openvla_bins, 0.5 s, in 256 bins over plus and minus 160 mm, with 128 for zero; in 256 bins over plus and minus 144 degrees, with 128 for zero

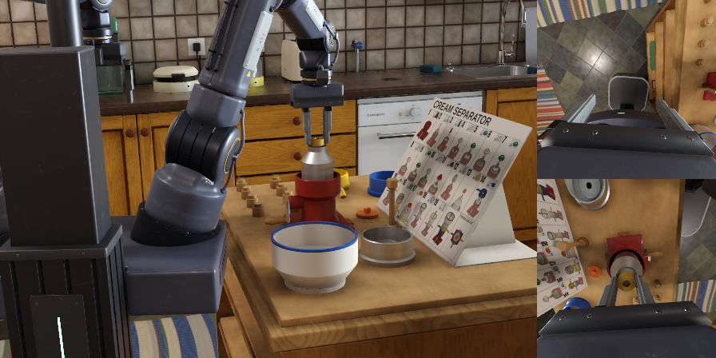R 108 -91 1577, 3 97 25, -98 7 -16, 31. L -370 -180 1581, 3 97 26, 100 -3 -2, 110. Base. Camera 1328, -4 -97 -26

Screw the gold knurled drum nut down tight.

128 128 128 128 139 131 95 128 128 128 128 128 128 255 128 128 128
